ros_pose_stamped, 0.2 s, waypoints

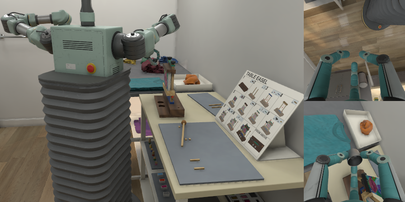R 664 -110 240, 68 -29 -68, -33 -94 7, 34, tips 0 -25 146, 22 12 146, -22 12 146. L 318 351 281, 0 0 -100, -71 -71 0, 29, tips 0 22 147, 19 -11 147, -20 -11 147. Base. Camera -1034 -665 571, 89 30 -33, 32 -95 2
right_pose: {position: {x: 0.6638, y: -0.1104, z: 0.2403}, orientation: {x: 0.905, y: -0.141, z: 0.388, w: 0.097}}
right_gripper: {position: 0.0342}
right_thumb: {thumb_x: 0.0000, thumb_y: -0.0253, thumb_z: 0.1456}
right_index: {index_x: 0.0218, index_y: 0.0121, index_z: 0.1461}
right_middle: {middle_x: -0.0221, middle_y: 0.0118, middle_z: 0.1457}
left_pose: {position: {x: 0.3180, y: 0.3512, z: 0.2807}, orientation: {x: -0.924, y: 0.383, z: 0.000, w: 0.000}}
left_gripper: {position: 0.0288}
left_thumb: {thumb_x: 0.0000, thumb_y: 0.0223, thumb_z: 0.1470}
left_index: {index_x: 0.0194, index_y: -0.0111, index_z: 0.1466}
left_middle: {middle_x: -0.0196, middle_y: -0.0112, middle_z: 0.1465}
base: {forward: 0.0000, left: 0.0000, turn_left: 0.000}

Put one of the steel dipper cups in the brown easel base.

right_pose: {position: {x: 0.6102, y: -0.0942, z: 0.1852}, orientation: {x: 0.932, y: -0.009, z: 0.323, w: 0.163}}
right_gripper: {position: 0.0192}
right_thumb: {thumb_x: 0.0000, thumb_y: -0.0180, thumb_z: 0.1427}
right_index: {index_x: 0.0098, index_y: 0.0059, index_z: 0.1411}
right_middle: {middle_x: -0.0107, middle_y: 0.0060, middle_z: 0.1409}
left_pose: {position: {x: 0.3182, y: 0.3505, z: 0.2810}, orientation: {x: -0.924, y: 0.383, z: 0.001, w: 0.001}}
left_gripper: {position: 0.0290}
left_thumb: {thumb_x: 0.0000, thumb_y: 0.0224, thumb_z: 0.1470}
left_index: {index_x: 0.0190, index_y: -0.0111, index_z: 0.1465}
left_middle: {middle_x: -0.0191, middle_y: -0.0113, middle_z: 0.1465}
base: {forward: 0.0001, left: 0.0001, turn_left: 0.000}
